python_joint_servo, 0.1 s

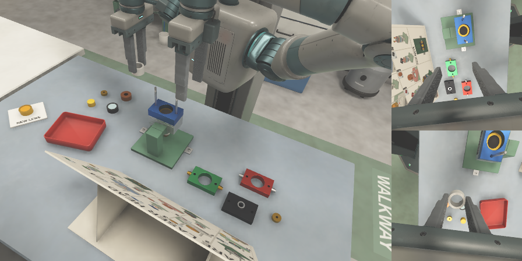R joints 136 25 -103 124 -51 76 -18, 393 -63 1054, 0 0 -100, 96 29 0, 39. L joints 140 41 -103 115 -48 94 -2, 432 189 1140, 0 0 -100, -96 -29 0, 72. Torso joints 578. Camera 791 497 1495, -54 -41 -73, -68 73 9
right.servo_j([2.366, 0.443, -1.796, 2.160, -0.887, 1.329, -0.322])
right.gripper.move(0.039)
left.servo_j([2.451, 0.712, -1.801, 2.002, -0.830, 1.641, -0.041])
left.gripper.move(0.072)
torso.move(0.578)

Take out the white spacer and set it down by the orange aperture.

right.servo_j([2.297, 0.480, -1.878, 2.292, -1.029, 1.224, -0.255])
right.gripper.move(0.001)
left.servo_j([2.455, 0.564, -1.774, 1.969, -0.782, 1.572, 0.048])
